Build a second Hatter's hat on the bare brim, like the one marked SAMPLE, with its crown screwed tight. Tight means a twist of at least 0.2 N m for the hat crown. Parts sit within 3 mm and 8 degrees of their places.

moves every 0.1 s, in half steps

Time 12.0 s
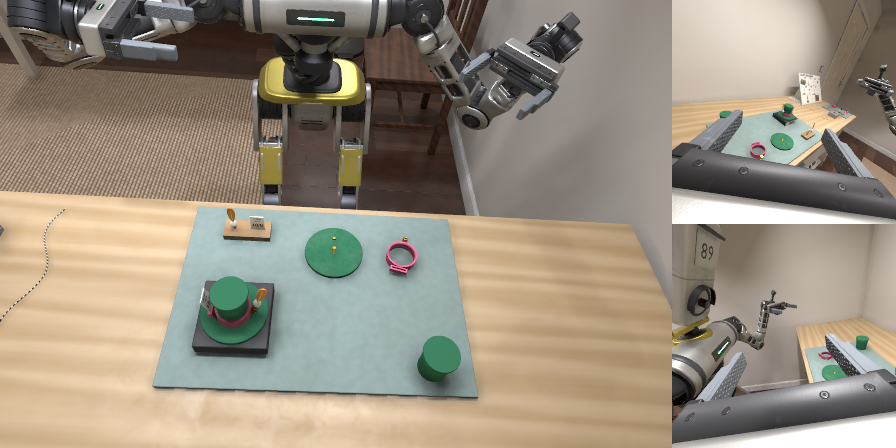C554 R446596405600507499499494400110e370638458 L570611398427507433432497574110e600672466

hold
B505500498
B518500493
B534500487
B546499483
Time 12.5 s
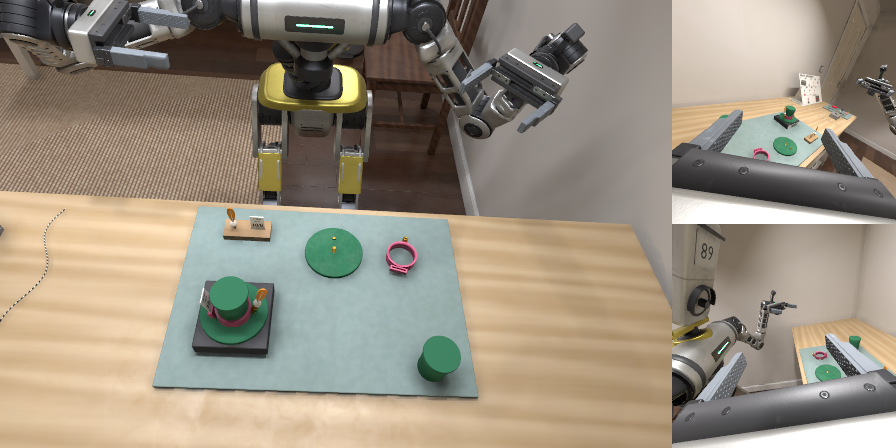C554 R444596397600507496497494400110e370638453 L567611386425507434434497575110e599672457

B550499481
B546499483
B535500487
B519500493
hold
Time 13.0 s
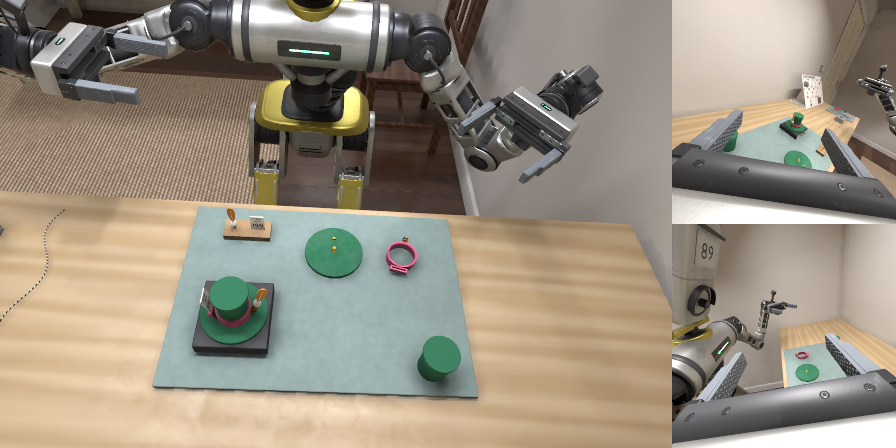C554 R439596380599507492492494401110e368638439 L562611363422507438438497578110e597672430

hold
hold
hold
hold
hold
L492516480506496495500
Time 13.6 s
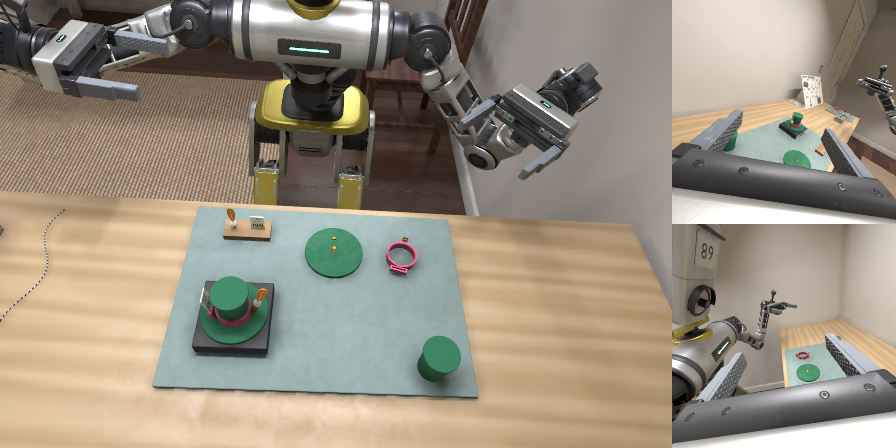C554 R439596382599507492492494401110e368638439 L562611365422507438438497578110e597672431

L483534458514492490496
L473550444520488485500
L470560439524486483497
L468564445526484481500
L471564455528482481500
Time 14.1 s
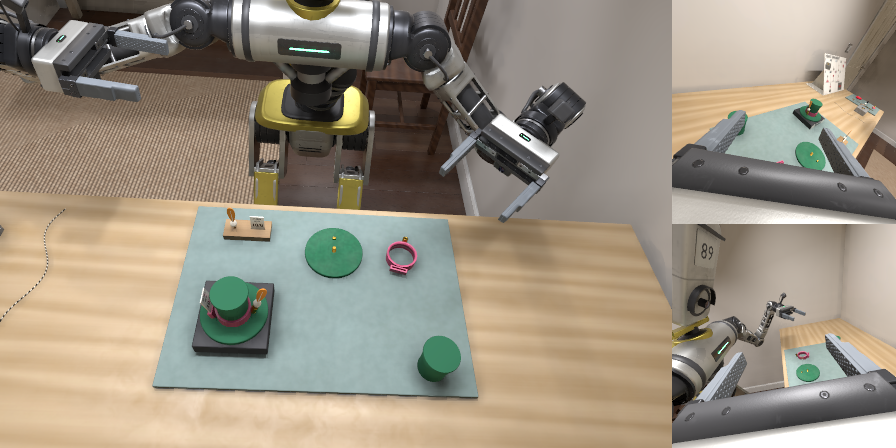C554 R439596382599507492492494401110e368638439 L556624351431529434429492570103e603666430

L473562469528482481500
L475560477528482481495e522466479
L476556488527482480500e519466477
L478554499528484478497e515464472
L480552511529484479500
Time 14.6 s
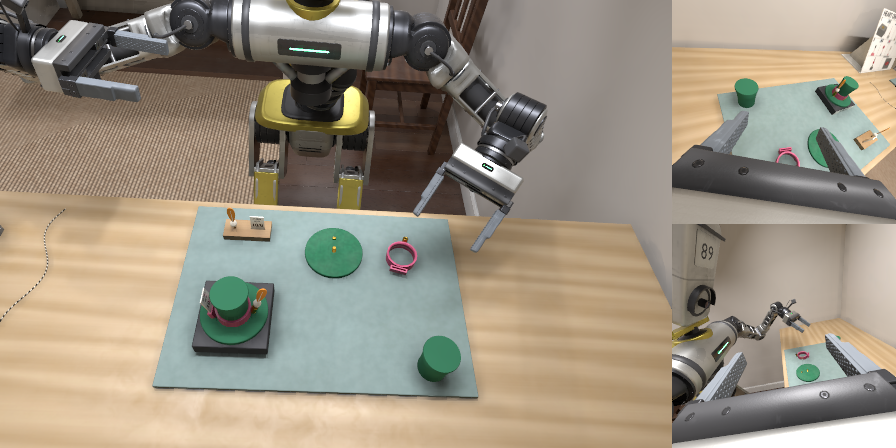C554 R439596382599507492492494401110e368638439 L549640346450558435417490555095e609657424

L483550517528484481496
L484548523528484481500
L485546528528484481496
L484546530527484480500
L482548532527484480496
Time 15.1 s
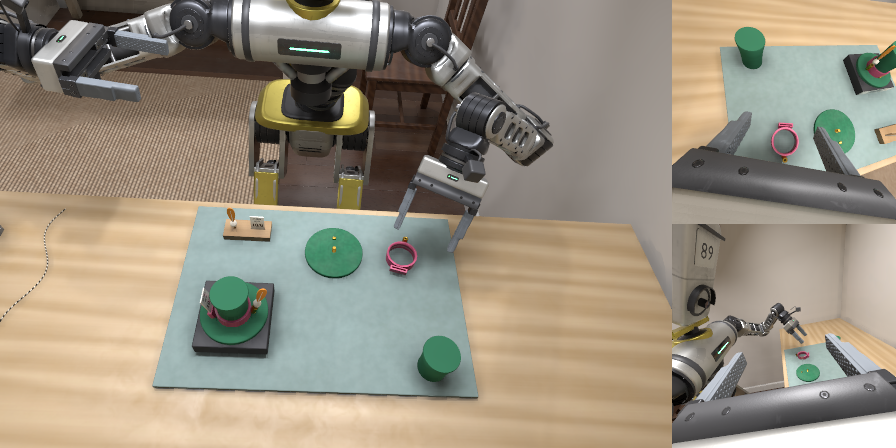C554 R439596382599507492492494401110e368638439 L544653352472580448408494540087e608652414

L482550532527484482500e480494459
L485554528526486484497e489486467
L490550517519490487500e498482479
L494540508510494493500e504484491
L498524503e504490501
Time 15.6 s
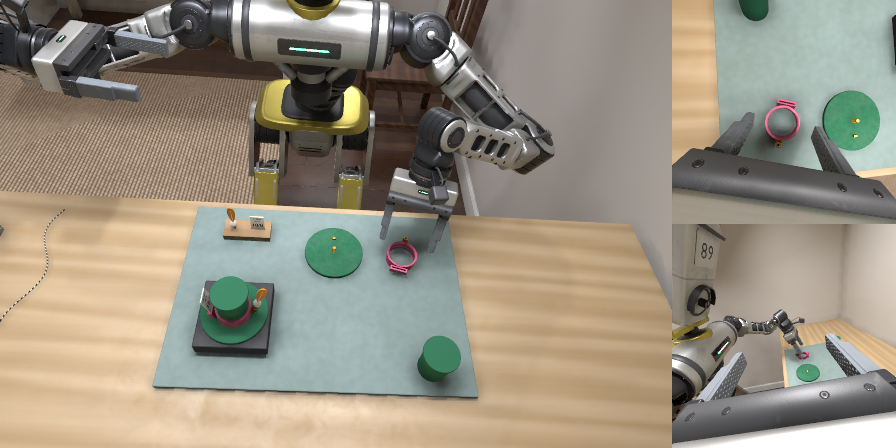C554 R439596382599507492492494401110e368638439 L541666358489592461404500528080e605649407

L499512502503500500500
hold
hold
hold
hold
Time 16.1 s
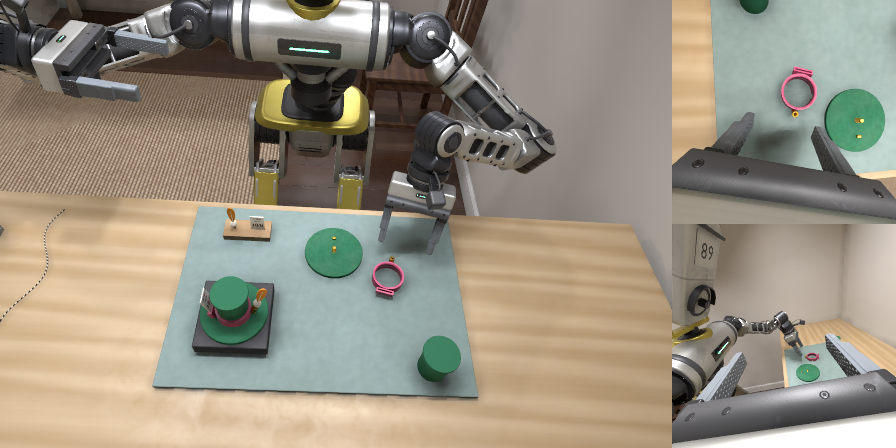C554 R439596382599507492492494401110e368638439 L541668358489592463404500528080e605648407

L497518498
L496536495
L497540493500498500500
L497534493
L497520498
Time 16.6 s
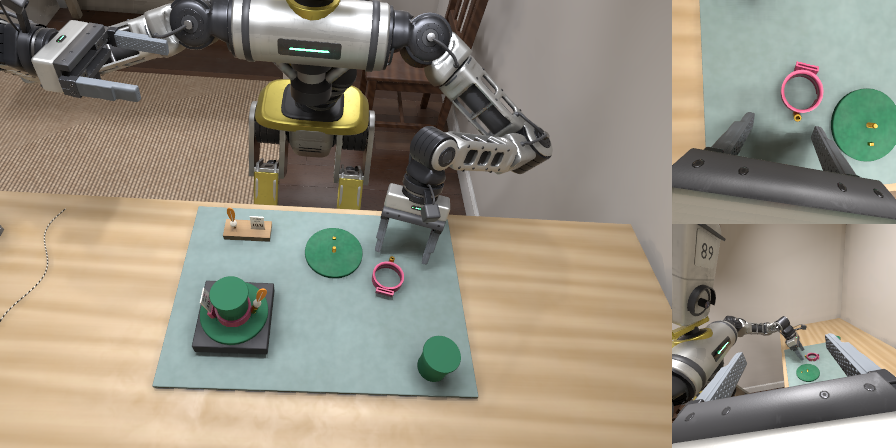C554 R439596382599507492492494401110e368638439 L540676357489592463404500527080e605651409

L498508499
hold
L500500500498500499460
L500498500498500499460
L500500500500500500460
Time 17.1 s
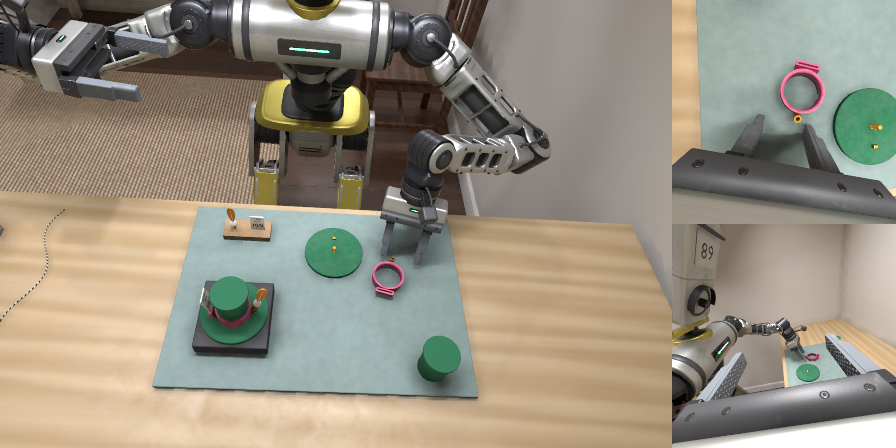C554 R439596382599507492492494401110e368638439 L540677357490592462404501527040e605652410

L500500500500500500460
hold
hold
hold
hold
L498476499500500500516
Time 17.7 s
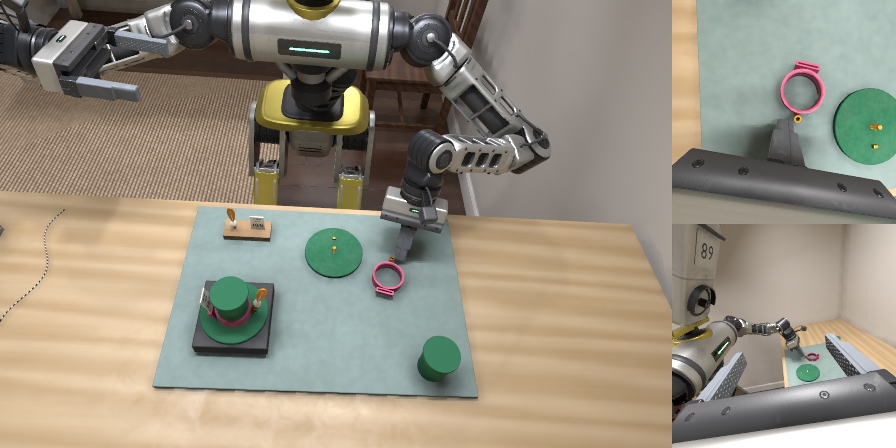C554 R439596382599507492492494401110e368638439 L540676357490592462404501527000e605652410

L493452493500500500540
L478444469499500502540
L465454449499498502540e463478437
L470482452499498502531e474480454
L485508470
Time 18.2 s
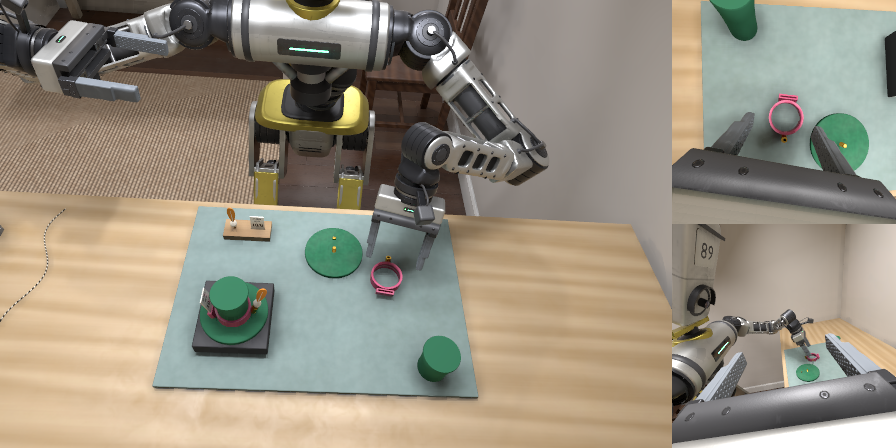C554 R439596381599507492492494401110e368638439 L534666348489592461404500526080e598647398

L492516487
L496508495
L498504499
hold
hold
hold
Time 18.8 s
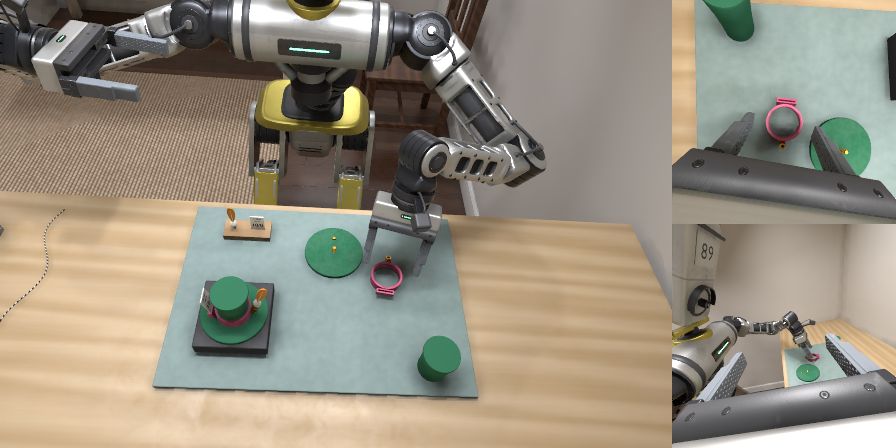C554 R439596382599507492492494401110e368638439 L533668347489591461404500526080e597648398

L500516497498494499500
L496534495498486499500
L493540495500486500500
L495534497500488500500
L500520497500492500500
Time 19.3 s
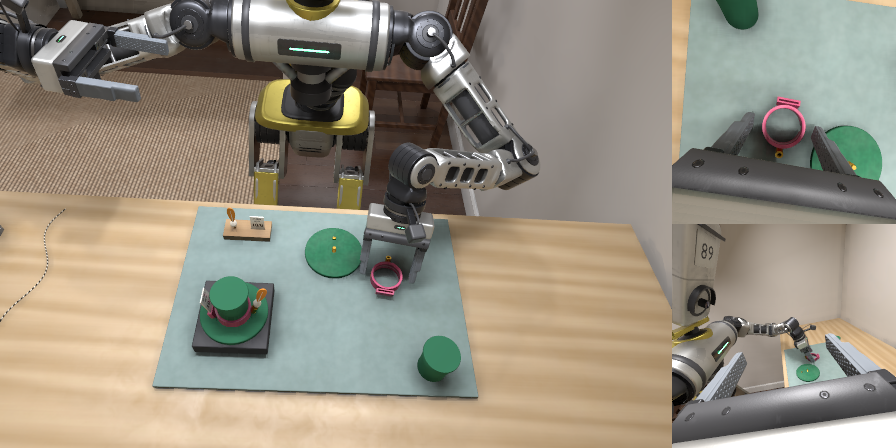C554 R439596382599507492492494401110e368638439 L532676346493591460401500517080e596652398

hold
hold
L500500500500500500460
L500500500500500500460
L500500500500500500460
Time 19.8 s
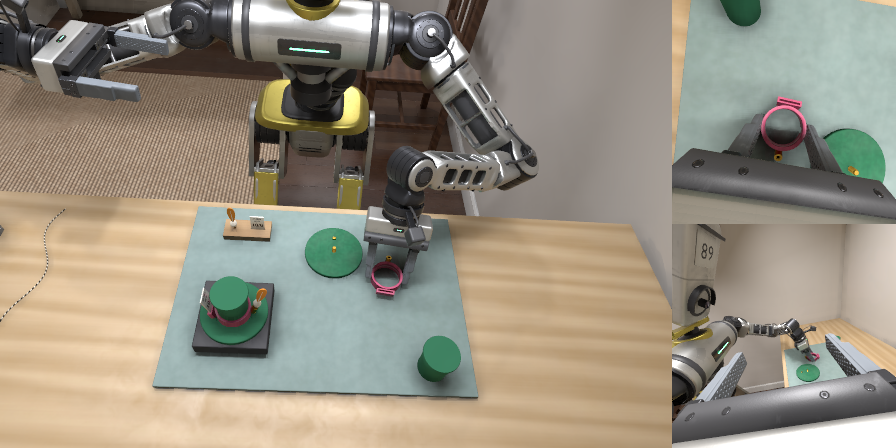C554 R439596382599507492492494401110e368638439 L532676345494591460401500516057e596652398

L500500500500500500490
L500500500500500500490
L500500500500500500490
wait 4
L499476502
L496452502500504500500
L488450506500518500500
L481462509500530500500
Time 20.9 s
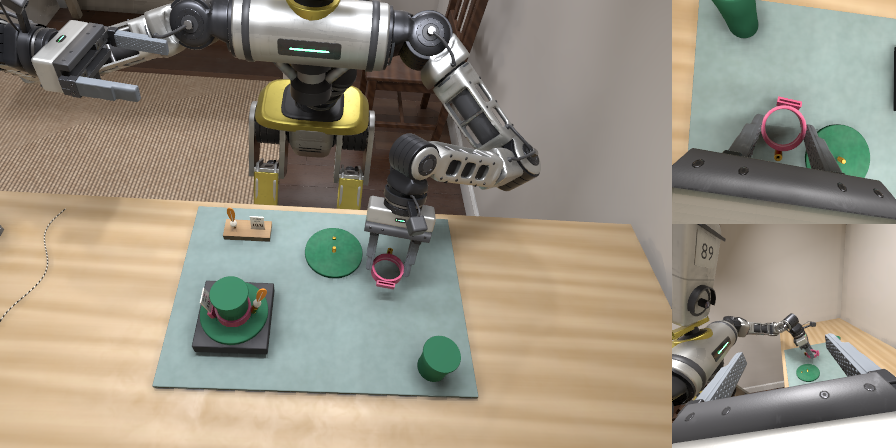C554 R439596382599507492492494401110e368638439 L531669346492591460402500521057e595650396

L479474509500536500500
L476484510500536500500
L475492511500536500500
L475496511500538500500
L477498511500538500500
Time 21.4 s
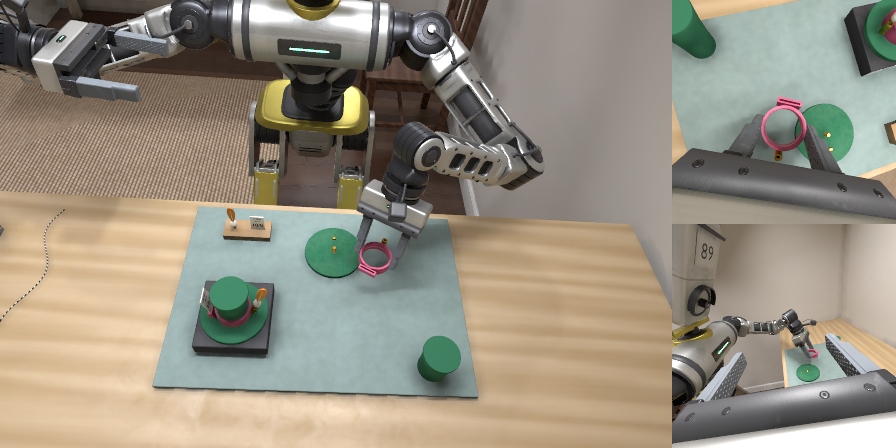C554 R439596382599507492492494401110e368638439 L525665349479591465415501553057e595647394

L477500511500536500500
L476500513499536502500
L476500513500536500500
L479500512500536500500
L478500514502536501500
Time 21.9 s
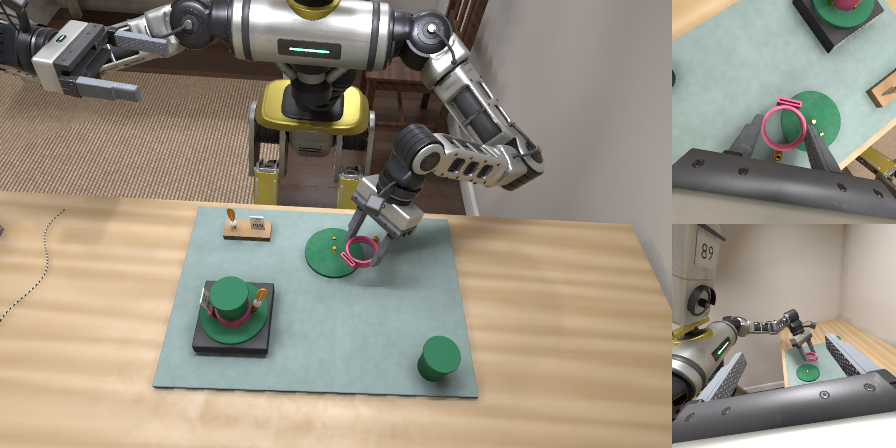C554 R439596382599507492492494401110e368638439 L519665352469591473435501576057e595647394

L478500514502536501500
L479498512500538500500
L479498512500538500500
L478500514500536500500
L478502514500536500500
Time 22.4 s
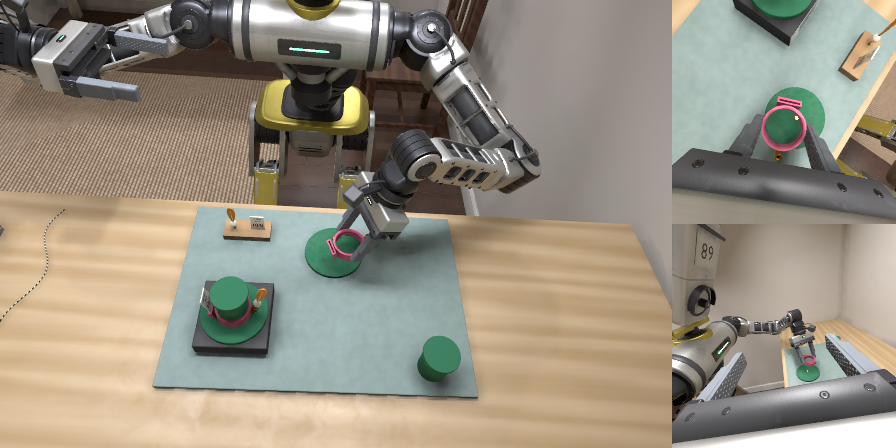C554 R439596382599507492492494401110e368638439 L513664356461591487468500595057e592647392

L478502514500536500500
L479504512500534500500
L482508512500532500500
L487512511500524500500
L491514506500516500500
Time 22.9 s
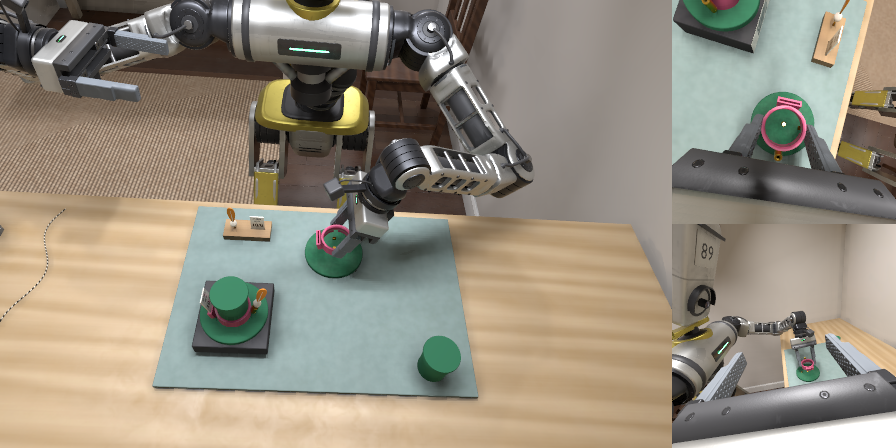C554 R439596382599507492492494401110e368638439 L508666359459591499498500600057e588647389

L496510502500508500500
L499504502500504500500
L500502500
hold
hold
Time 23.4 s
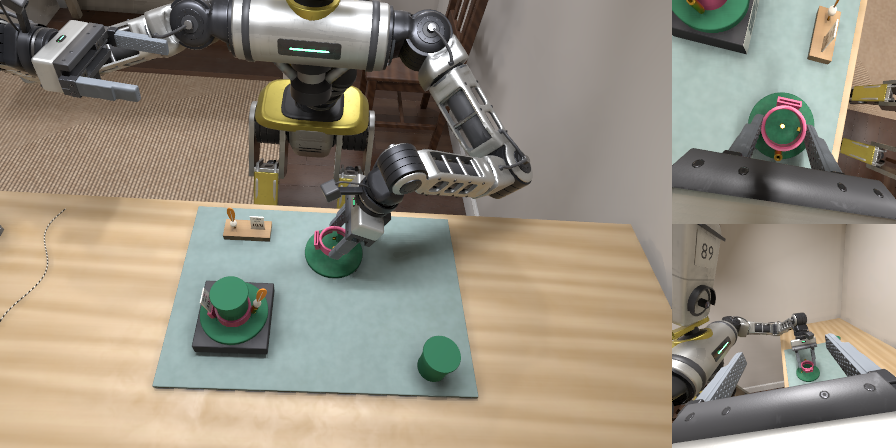C554 R439596382599507492492494401110e368638439 L507668359459591501502500600057e588648389

hold
L502508501
L502518501502500501500
L502524501
L500522500
L500520500
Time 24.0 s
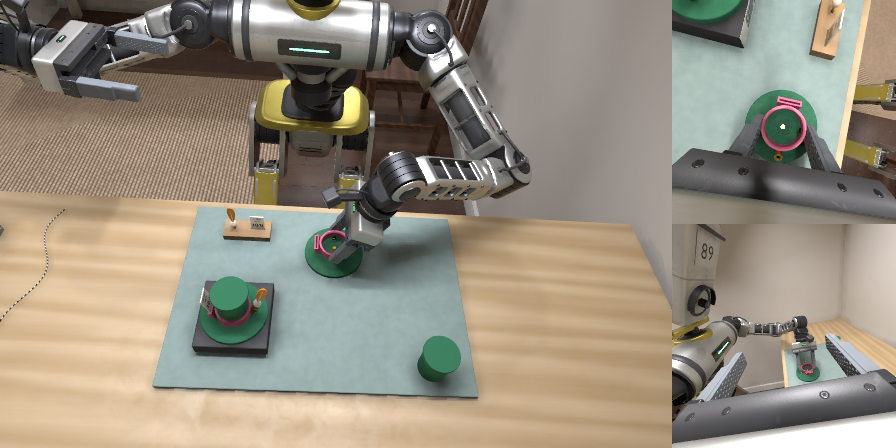C554 R439596382599507492492494401110e368638439 L507672360458591501502500600057e589650391

L500516500
L500510500
hold
hold
L500502500500500500518
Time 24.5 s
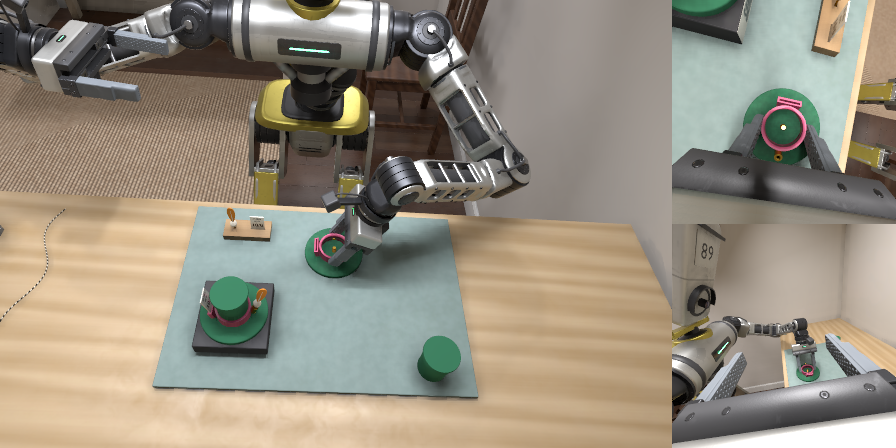C554 R439596382599507492492494401110e368638439 L507674360459591501502500600057e589651391

hold
hold
hold
L502486497
L505464493
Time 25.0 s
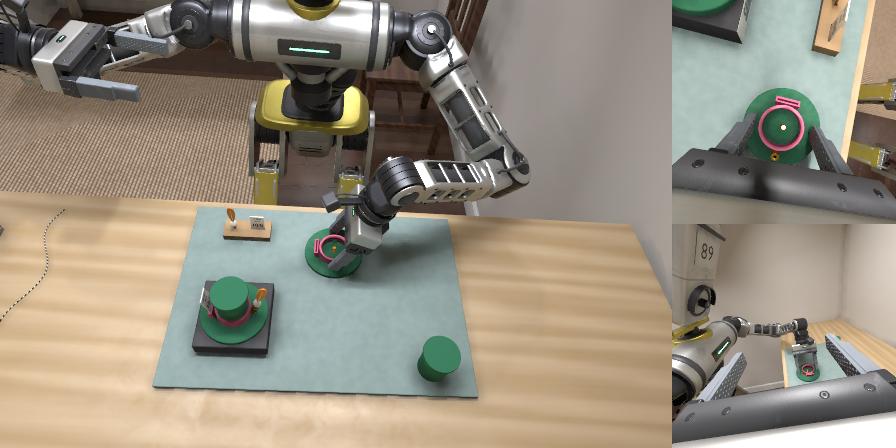C554 R439596382599507492492494401110e368638439 L508673359459591501502500600075e589650391

L513440482501498498500
L523426467501492496500
L536432449503482492505
L548456436506474487500
L554478428507470483500e498456482
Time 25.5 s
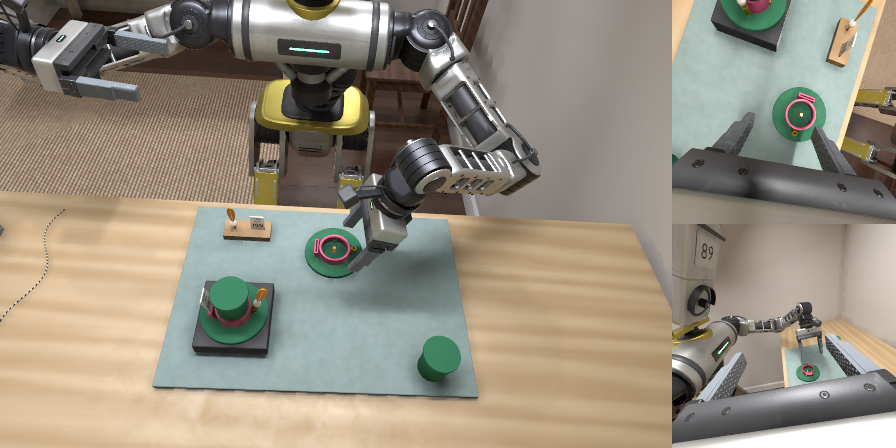C554 R439596382599507492492494401110e368638439 L515658349464593499490498599080e588640385

L555490426507468483500e503450485
L555494426507466483500e500452486
L555494426504466483500e492460484
L554494428504468483500e484460481
L555494429506468482506
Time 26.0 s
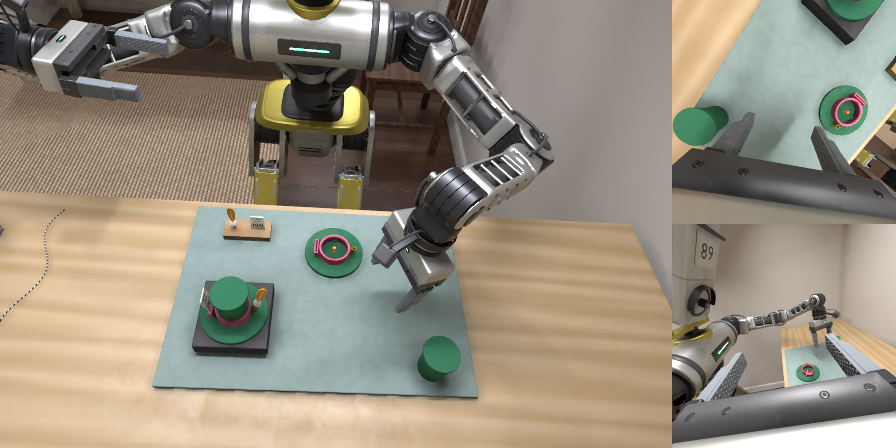C554 R439596382599507492492494401110e368638439 L530656329480598496460495592080e586628381

L555494429506466482504
L555494429504466483500
L554496428504468483500
L551502431504470483500
L541510446505476486500
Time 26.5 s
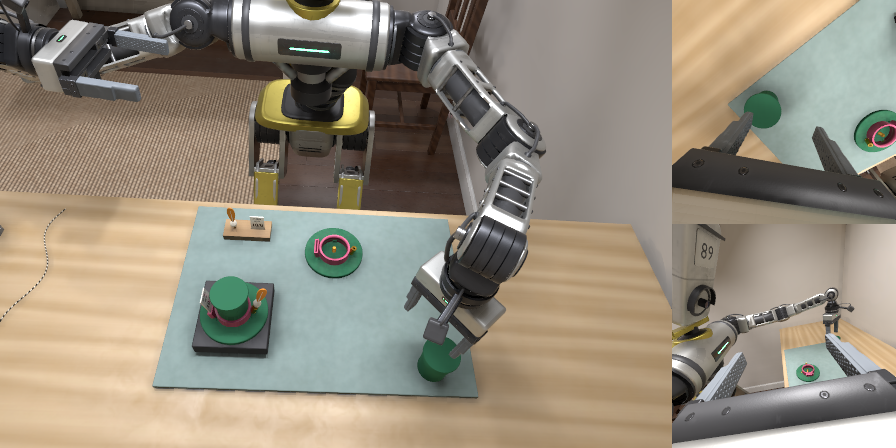C554 R439596382599507492492494401110e368638439 L545654310495600499434498575084e575619374

L526522467501484491500
L513524482499492494506
L506516492
L501508496500500500496
L500504500500500500500
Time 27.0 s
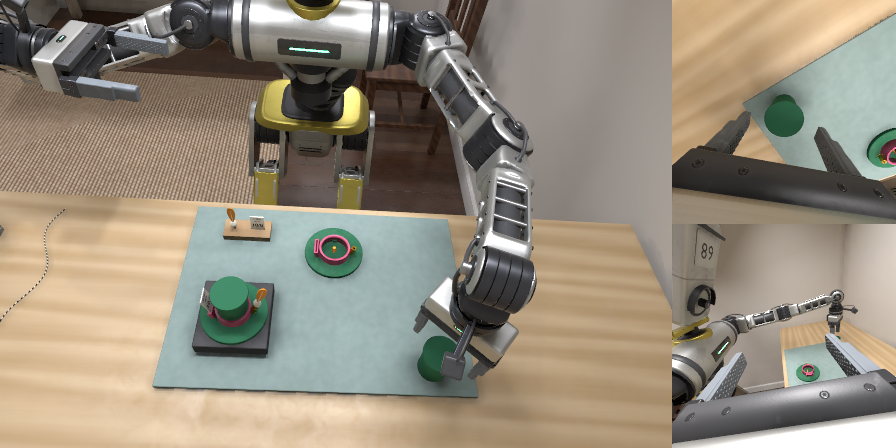C554 R439596382599507492492494401110e368638439 L549658305500600500428500569086e569618373

hold
hold
hold
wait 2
L500518500
L500536500
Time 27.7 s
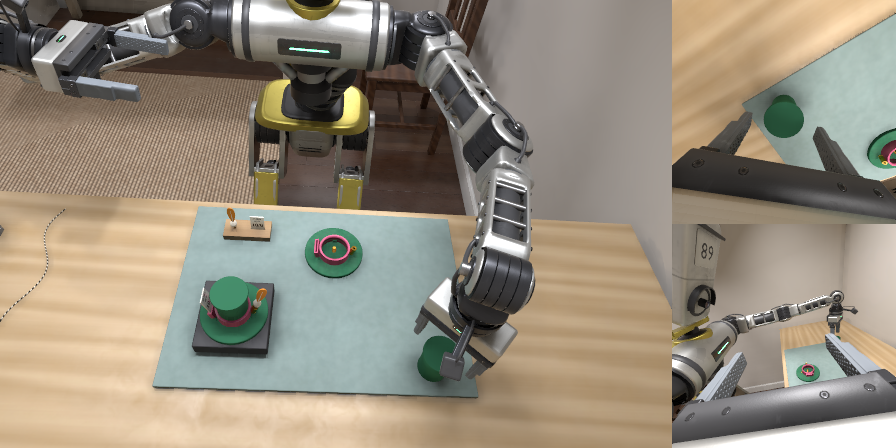C554 R439596382599507492492494401110e368638439 L549660305500600500428500569086e570619373

L501544498
L501536498
L500522500
hold
hold
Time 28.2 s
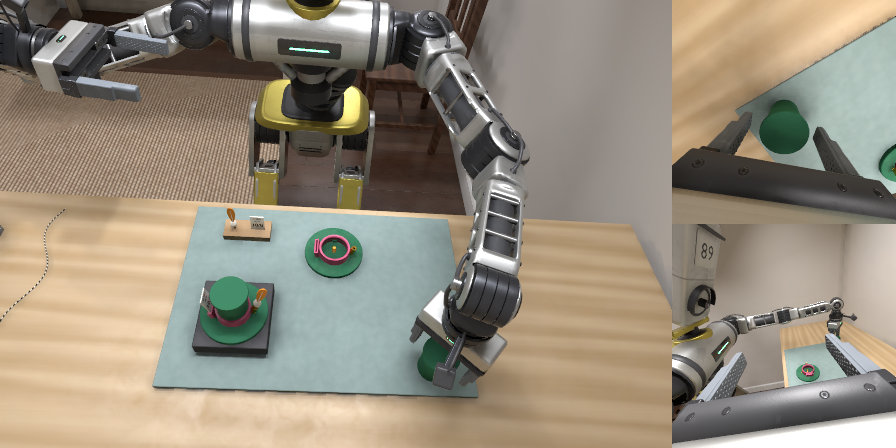C554 R439596382599507492492494401110e368638439 L549668305500600500428500569086e570623373

L500500500500500500460
L500500500500500500460
L500500500500500500460
L500500500500500500490
L500500500500500500490
L500500500500500500490
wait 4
L499476502
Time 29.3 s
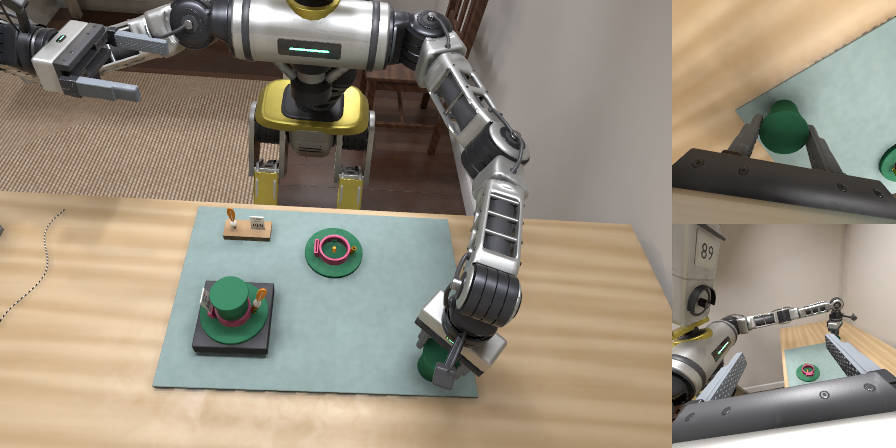C554 R439596382599507492492494401110e368638439 L549668305500600500428500569058e570623373

L495452507500498500500
L479442527500488500500
L461448551500478500500
L448468571500470500500e541500514
L439488582502466501500e541490514
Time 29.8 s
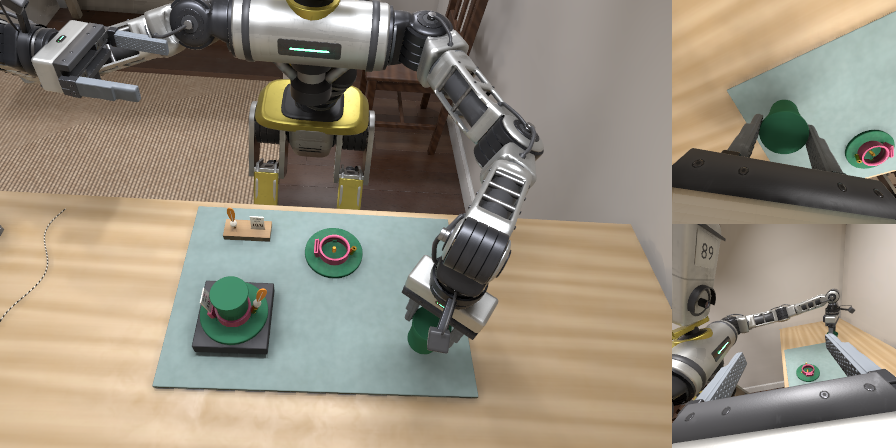C554 R439596382599507492492494401110e368638439 L541656315500600499419501558058e576620375

L436500587502464501500e535480513
L433500587502464501500e525478510
L435502589502464501500e514486505
L433502587502464501500e502496501
L433502587502464501500e494490498
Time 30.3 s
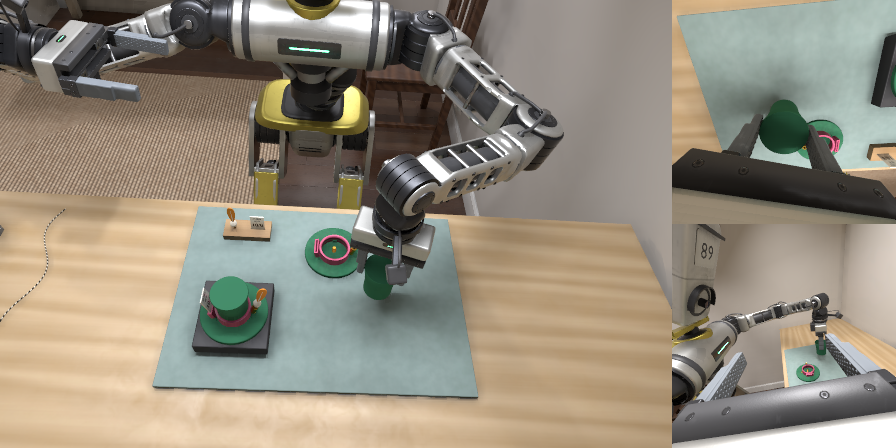C554 R439596382599507492492494401110e368638439 L524656338500600499404501529058e582616378

L434500586503464502500e491482496
L437500585502464501500e481486492
L442502579503468500500e474490489
L460512553502478501500e481504492
L478522528502488501500e491508496
